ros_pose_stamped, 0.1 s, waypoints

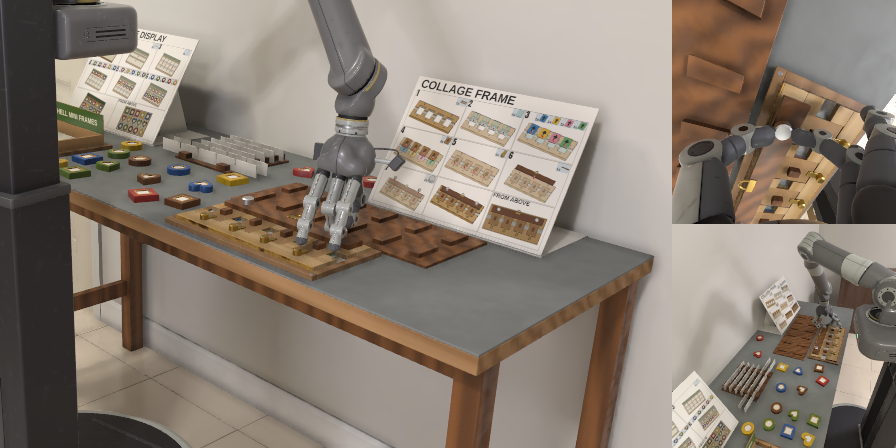R 267 -463 38, -12 -2 -99, -98 -15 12, 19, tips 0 -23 158, 30 106 171, 0 19 159, -30 106 171. Base. Camera -1017 -1186 539, 82 47 -32, 51 -86 6
pose: {position: {x: 0.2667, y: -0.4635, z: 0.0382}, orientation: {x: 0.758, y: -0.649, z: -0.040, w: 0.045}}
gripper: {position: 0.0186}
thumb: {thumb_x: 0.0000, thumb_y: -0.0230, thumb_z: 0.1576}
index: {index_x: 0.0303, index_y: 0.1055, index_z: 0.1707}
middle: {middle_x: 0.0000, middle_y: 0.0189, middle_z: 0.1594}
ring: {ring_x: -0.0303, ring_y: 0.1055, ring_z: 0.1708}
base: {forward: 0.0000, left: 0.0000, turn_left: 0.000}

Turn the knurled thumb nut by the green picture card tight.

pose: {position: {x: 0.2672, y: -0.4624, z: 0.0363}, orientation: {x: 0.409, y: -0.910, z: -0.057, w: 0.026}}
gripper: {position: 0.0039}
thumb: {thumb_x: 0.0000, thumb_y: -0.0218, thumb_z: 0.1564}
index: {index_x: 0.0303, index_y: 0.1054, index_z: 0.1708}
middle: {middle_x: 0.0000, middle_y: 0.0168, middle_z: 0.1585}
ring: {ring_x: -0.0303, ring_y: 0.1055, ring_z: 0.1709}
base: {forward: 0.0000, left: 0.0000, turn_left: 0.001}
